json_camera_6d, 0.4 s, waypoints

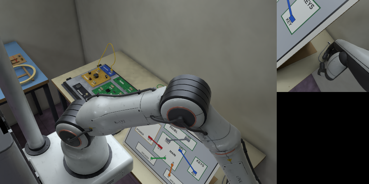R 363 400 993, 3 68 73, 32 -70 64, 6, tips 25 47 154, 25 87 157, 9 62 106, -14 57 94, -30 55 85. Base. Camera 967, 0 -74 -67
{"arm": {"position": [0.363, 0.400, 0.993], "rotation": [-0.947, -0.219, 0.234, 0.319, -0.702, 0.637], "gripper": 0.006, "thumb": [0.025, 0.047, 0.154], "index": [0.025, 0.087, 0.157], "middle": [0.009, 0.062, 0.106], "ring": [-0.014, 0.057, 0.094], "little": [-0.030, 0.055, 0.085]}, "base": [0.000, 0.000, 0.000]}

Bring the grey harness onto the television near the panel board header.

{"arm": {"position": [0.363, 0.404, 0.997], "rotation": [-0.947, -0.219, 0.234, 0.320, -0.702, 0.637], "gripper": 0.006, "thumb": [0.024, 0.047, 0.155], "index": [0.025, 0.087, 0.157], "middle": [0.009, 0.062, 0.106], "ring": [-0.014, 0.057, 0.094], "little": [-0.029, 0.056, 0.084]}, "base": [0.000, 0.000, 0.000]}
